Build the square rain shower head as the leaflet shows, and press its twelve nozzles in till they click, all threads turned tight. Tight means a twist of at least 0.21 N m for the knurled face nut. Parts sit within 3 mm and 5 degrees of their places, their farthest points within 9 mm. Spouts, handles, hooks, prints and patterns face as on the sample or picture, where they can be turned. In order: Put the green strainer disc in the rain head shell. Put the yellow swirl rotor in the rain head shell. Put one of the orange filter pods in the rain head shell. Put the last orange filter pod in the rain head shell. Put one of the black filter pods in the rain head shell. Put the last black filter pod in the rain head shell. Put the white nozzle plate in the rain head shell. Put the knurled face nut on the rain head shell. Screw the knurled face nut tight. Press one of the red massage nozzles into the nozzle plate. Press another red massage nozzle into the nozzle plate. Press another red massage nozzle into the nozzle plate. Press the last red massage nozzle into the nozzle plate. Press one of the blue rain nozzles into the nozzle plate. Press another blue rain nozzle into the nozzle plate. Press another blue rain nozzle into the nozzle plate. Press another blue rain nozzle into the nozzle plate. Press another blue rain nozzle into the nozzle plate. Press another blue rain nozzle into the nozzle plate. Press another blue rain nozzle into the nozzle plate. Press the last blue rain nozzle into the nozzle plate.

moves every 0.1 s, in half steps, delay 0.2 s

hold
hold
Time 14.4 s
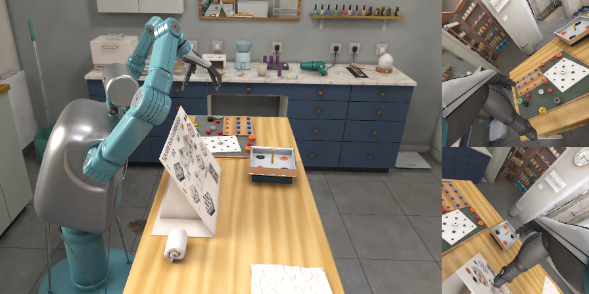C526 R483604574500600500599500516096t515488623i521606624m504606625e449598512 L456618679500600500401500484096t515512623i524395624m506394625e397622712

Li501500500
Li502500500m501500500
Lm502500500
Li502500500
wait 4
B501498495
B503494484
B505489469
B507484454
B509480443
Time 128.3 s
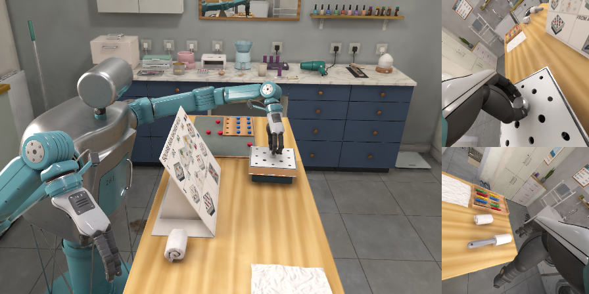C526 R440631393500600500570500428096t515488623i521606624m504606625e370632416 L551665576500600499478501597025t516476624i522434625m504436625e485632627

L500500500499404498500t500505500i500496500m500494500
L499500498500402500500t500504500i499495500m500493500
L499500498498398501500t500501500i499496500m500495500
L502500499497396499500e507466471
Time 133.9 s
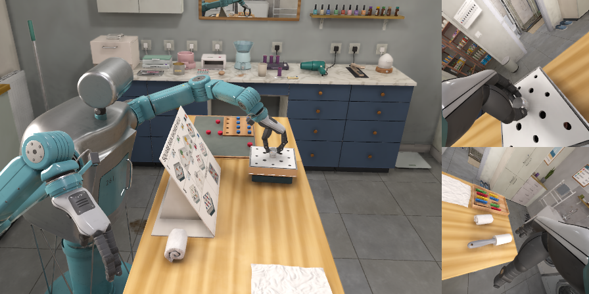C526 R440631393500600500570500428096t515488623i521606624m504606625e370632416 L551665576500600501400500506023t516475624i522436625m504437625e481624634

L501500502500600500500
L501500502499596498500
L501498502497594499500
L501500502498582501500t500485496i499511497m500505498
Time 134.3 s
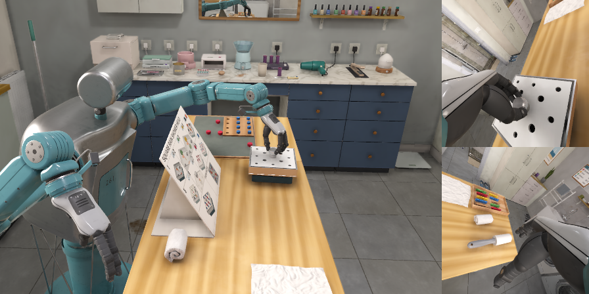C526 R440631393500600500570500428096t515488623i521606624m504606625e370632416 L551665576500600501431499572023t516475624i522436625m504437625e480630638

L501500502498548501500t500496499i500503499m500501499
L501500502500506500500t499501500i500499500m500499500
L503500501501456502500t499501500i500499500m500498500
L503500501501422502500t499502500i500499500m500498500
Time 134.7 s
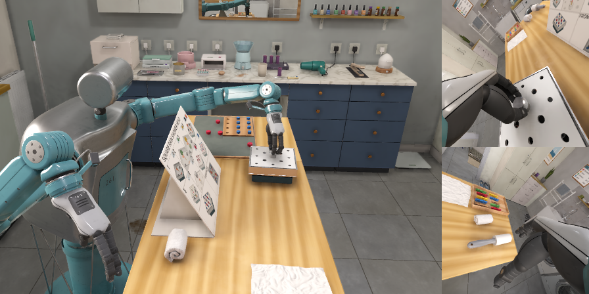C526 R440631393500600500570500428096t515488623i521606624m504606625e370632416 L550665576500600500478500598024t516475624i522436626m504436625e485633627

L501500502500406500500t500502500i500498500m500497500
L500500500499402498500t500505500i499494500m500494500
L499500498497400499500t500503500i499493499m500494500
L499500498498396501500t500501500
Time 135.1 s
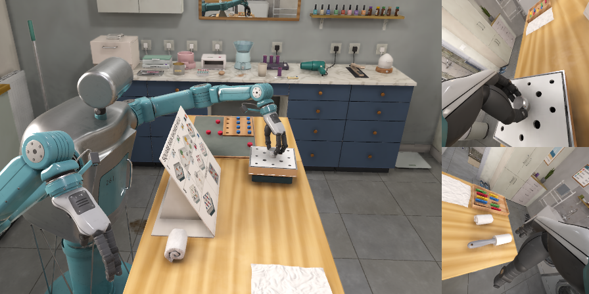C526 R440631393500600500570500428096t515488623i521606624m504606625e370632416 L551665576500600501436499577029t515478624i522433626m504434625e481632637

L500500500498392501500t500499500i500499500e510468465
L502500499500388500500
L503500501500386500500t500494500i500504500m500505500
L503500501500386500500i500505500e523482402
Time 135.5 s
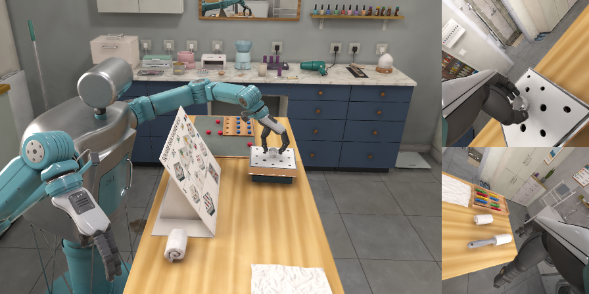C526 R440631393500600500570500428096t515488623i521606624m504606625e370632416 L551665576499600500401499513038t515480624i521426625m504428625e481627636

L500500500500386500500i500505500
L500498500502388499500t501500500i500505500m500505500
L498502501501406502500i500505500m500505500
L497502499501448502500t501500500i500505500m500505500
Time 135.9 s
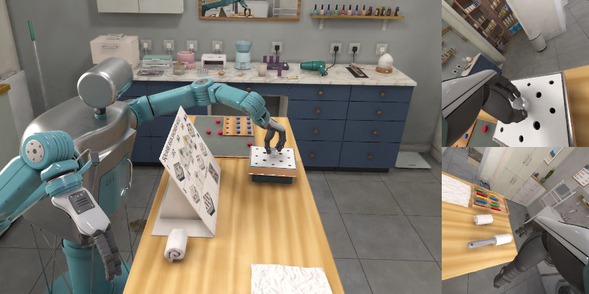C526 R440631393500600500570500428096t515488623i521606624m504606625e370632416 L551665576500600500423500436030t515477625i522431625m504432625e485623617

L497502499500500500500i500505500m500499500
L499502498500554500500t500492499i499504499m500502499e498490565
L499500498500590500500t501483496i499509497m500505498
L499500498500606500500t501478494i499513495m500507497
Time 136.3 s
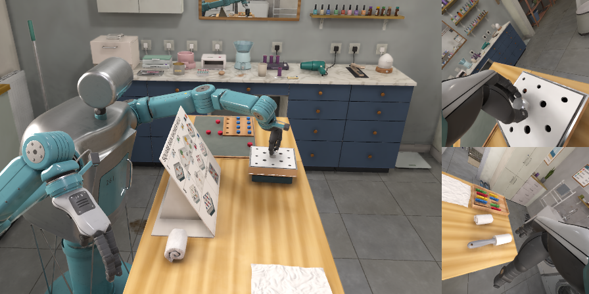C526 R440631393500600500570500428096t515488623i521606624m504606625e370632416 L551665576500600500454500411027t515478625i522435626m504435626e486624604

L499500498498610501500t501477493i499515494m500507497e481508608
L500500500498612501500m501508497
L500500500500614500500e478518579
L498500501500612500500
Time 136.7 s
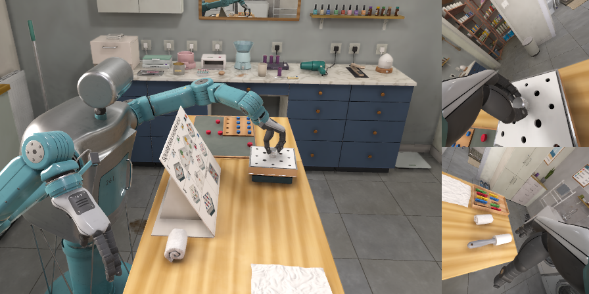C526 R440631393500600500570500428096t515488623i521606624m504606625e370632416 L551665576500600500407500464024t516475624i521436625m504436625e483624625

L498500501498608501500t500478493
L501500502498604501500
L501498502498602501500
L501498502497598499500
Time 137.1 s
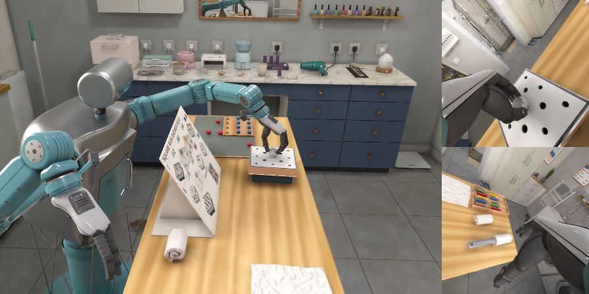C526 R440631393500600500570500428096t515488623i521606624m504606625e370632416 L551665576500600501409499542024t516475624i521435625m504436625e480629638

L501498502497594499500
L501498502500580500500t499486496i500510497m500505498
L500500500500548500500t500497500i500503500m500501500
L503498501500506500500t500501500i500499500m500499500e501492490
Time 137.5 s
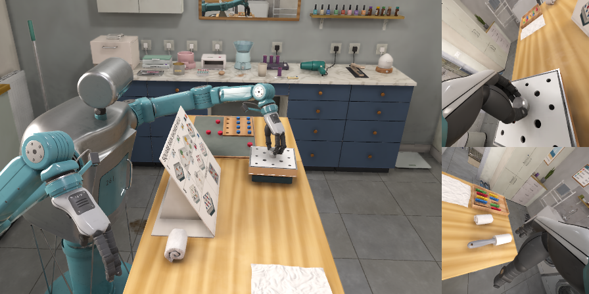C526 R440631393500600500570500428096t515488623i521606624m504606625e370632416 L551665576500600500459500591024t516475624i521435625m504436625e483634632

L503498501500456500500t500501500m500498500e485492546
L501500502500422500500t500501500i500498500m500498500
L498502501498406501500t500502500i500498500m500497500
L500500500498402501500t499503500i500495500m500494500
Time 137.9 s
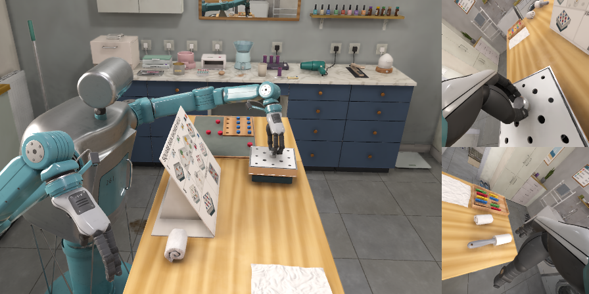C526 R440631393500600500570500428096t515488623i521606624m504606625e370632416 L551665576500600501466499594028t516477624i521433625m504435625e484633630

L499500498498400501500t499502500i500495500m500494500
L501500497498398501500i500497500e497466490
L502500499500396500500t499500500
L503498501500392500500
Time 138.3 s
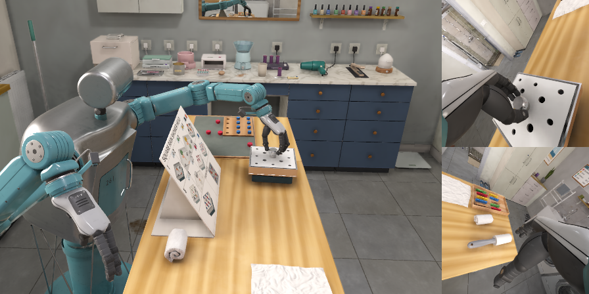C526 R440631393500600500570500428096t515488623i521606624m504606625e370632416 L551665576500600501413499550035t516479624i521429625m504429625e480629639

L501500502500388500500t500494500i500505500m500505500
L500500500500386500500t500494500e522480405
L500500500500386500500i500506500m500505500
L500500500502388499500t500501500i500506500m500505500
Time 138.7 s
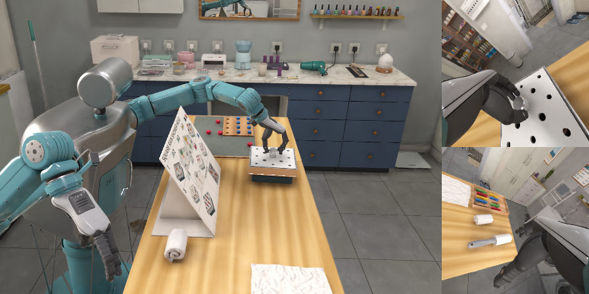C526 R440631393500600500570500428096t515488623i521606624m504606625e370632416 L551665576499600500403499474035t515478624i521429626m504428625e483624628

L500502500501402502500i500506500m500505500
L497502499501442502500i500506500m500505500
Lt501495499i500502499m500500499
Lt501487497i499507497m500503498
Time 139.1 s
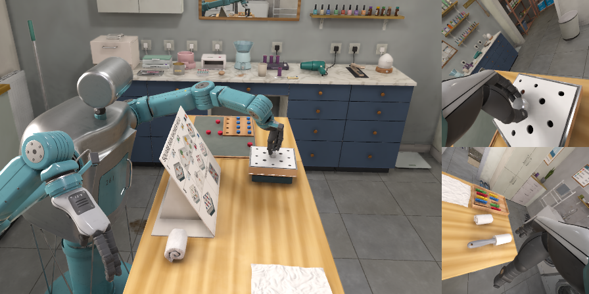C526 R440631393500600500570500428096t515488623i521606624m504606625e370632416 L551665576500600500450500414028t515478625i521436626m504435625e486623605

Lt502478494i499513495m500505497
Lt502475493i499516494m500507497
L499500498498532501500t502477493
L500500500498574501500e498486589
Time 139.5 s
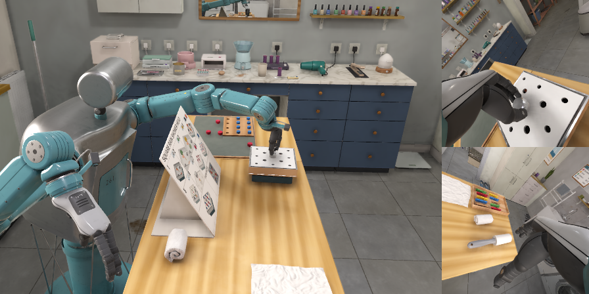C526 R440631393500600500570500428096t515488623i521606624m504606625e370632416 L551665576500600501457501409024t515475624i521436625m504436625e486624602

L500500500498602501500
L500500500498612501500
L500500500500614500500e476510608
L498500501500614500500
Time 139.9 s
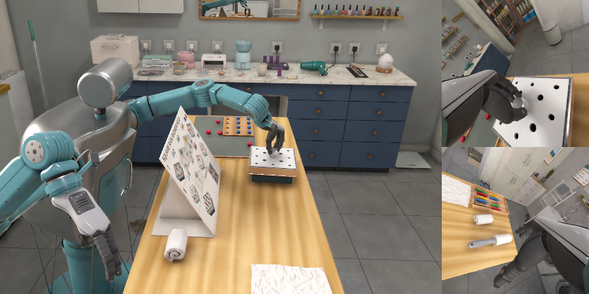C526 R440631393500600500570500428096t515488623i521606624m504606625e370632416 L551665576500600500423500437023t516475624i522437625m504437624e485622617

L498500501498612501500
L500500500498608501500
L500500500500604500500t500478494i498517494e493524527
L501500502500600500500
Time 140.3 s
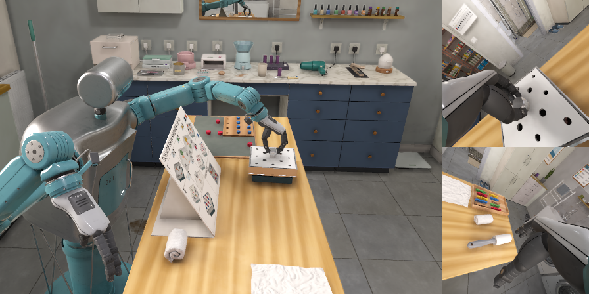C526 R440631393500600500570500428096t515488623i521606624m504606625e370632416 L551665576500600501401500514023t516474624i522436625m504436624e480626636

L501500502498598501500
L501500502498596501500
L502500503498594501500t499479494i500516495
L501500502499570498500t499490498i500508498m500503499
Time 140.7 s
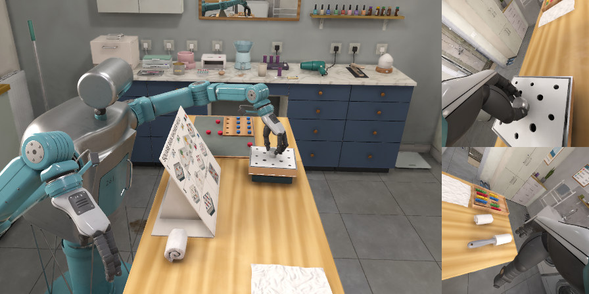C526 R440631393500600500570500428096t515488623i521606624m504606625e370632416 L551665575500600501436499577023t516475624i521436625m504437624e481631637

L501500502499532498500t500501500i499500500m500499500
L504500502500484500500t500501500i499499500
L504500502501440502500t500502500i499499500m500498500e479492556
L501502502500414500500t500501500i500499500m500498500
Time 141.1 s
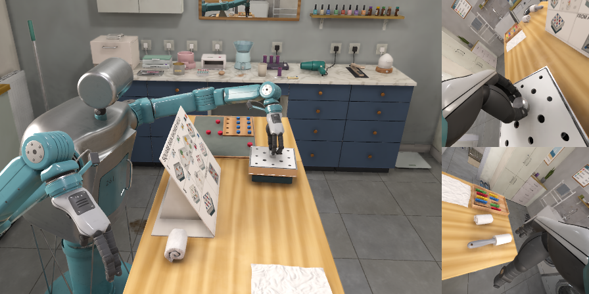C526 R440631393500600500570500428096t515488623i521606624m504606625e370632416 L550665576501600500479500598025t516475625i521435626m504436625e485633627

L500502500498404501500t500503500i500498500m500497500
L500502500498400501500t500504500i500494499m500494500
L502500499498400501500t499502500i500494499e490468506
L502500499497398499500t499500500
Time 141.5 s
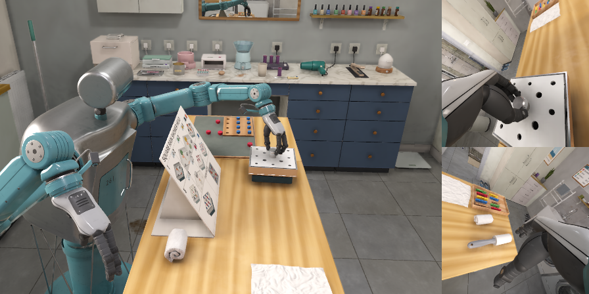C526 R440631393500600500570500428096t515488623i521606624m504606625e370632416 L551665576500600501431499573030t516478625i521432626m504433625e480631638

L502498499499394498500i500499500
L500500500500388500500t500497500m501500501e518472435
L501500502500386500500t500493500i500504501m501504501
L501500502500386500500t500494500
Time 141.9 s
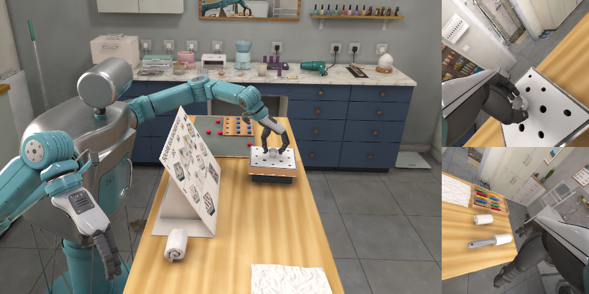C526 R440631393500600500570500428096t515488623i521606624m504606625e370632416 L551666576500600500400500507037t515479625i521427625m504428625e481625635

L500500500500388500500t500498500i500505500m500505500e520494385
L502500499501390502500t501500500i500507500m500506500
L500500500501418502500i500507500m500506500
L497502499500462500500i500506500m500506500
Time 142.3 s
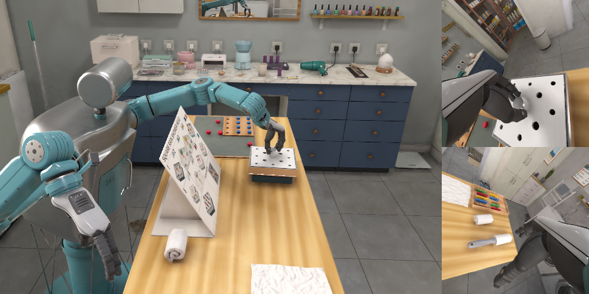C526 R440631393500600500570500428096t515488623i521606624m504606625e370632416 L551665576500600500427500432030t514477625i521431626m504432626e485621615

L497502499500516500500t501493499i500504499m500502499
L499502498500566500500t501483496i500508497m500505497e496486578
L499502498500596500500t501476493i499513495m500506496
L499502498500608500500t500480494i499511496m500506497
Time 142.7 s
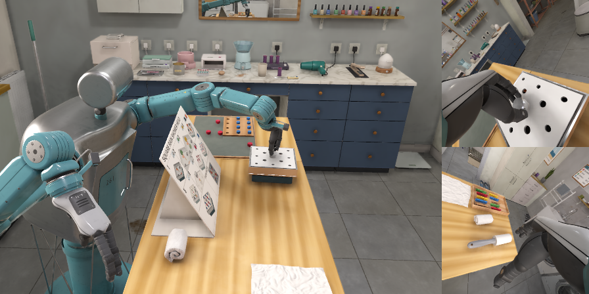C526 R440631393500600500570500428096t515488623i521606624m504606625e370632416 L551665576500600500451500413026t515478625i521436626m504436626e486622605

L500500500500612500500t500479494i499513496m500507498
L498500501498614501500t500477493i500515495m500508497e477514593
L498500501498612501500t500476493
L498500501500608500500
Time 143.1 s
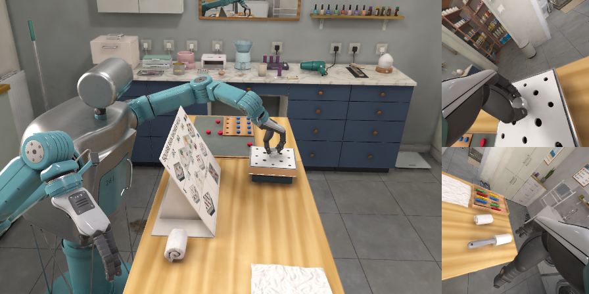C526 R440631393500600500570500428096t515488623i521606624m504606625e370632416 L551665576500600500405500469024t516475624i521436625m504436625e483622627

L501500502500604500500m501509497
L501500502498602501500
L501500502498600501500
L502500503500598500500
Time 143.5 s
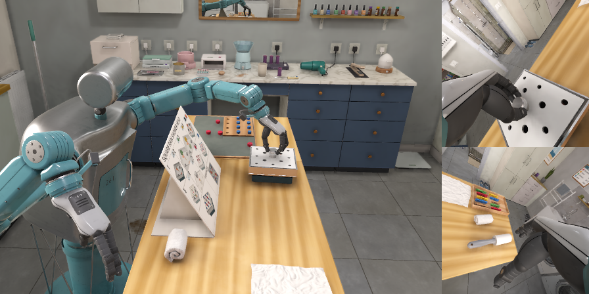C526 R440631393500600500570500428096t515488623i521606624m504606625e370632416 L551666575500600501411499546024t515474624i522436625m504436625e479627639

L502500503500596500500
L503500501497574499500t500488497i499508498m500505498
L503500501497538499500t499500500i499500500m499500500
L503500501500492500500t499501500i500499500m500499500e496492509
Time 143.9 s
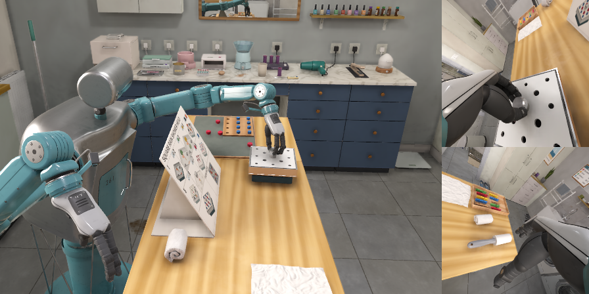C526 R440631393500600500570500428096t515488623i521606624m504606625e370632416 L550666576500600501463499593024t516474624i522436625m504436625e483633631

L503500501501444502500t499501500i500499500m500498500
L502500503500414500500t499501500i500498500m501497500
L501500502500406500500t500502500i500498500m500497500
L500500500498402501500t500504500i500494500m500493500
